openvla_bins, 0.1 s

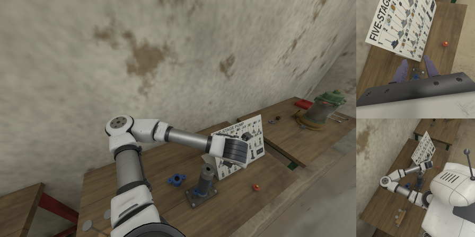R 236 175 538, 33 36 87, 80 37 -46, 42. Base. Camera 736, 0 -79 -61

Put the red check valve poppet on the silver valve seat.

134 130 131 128 117 119 69 128 128 128
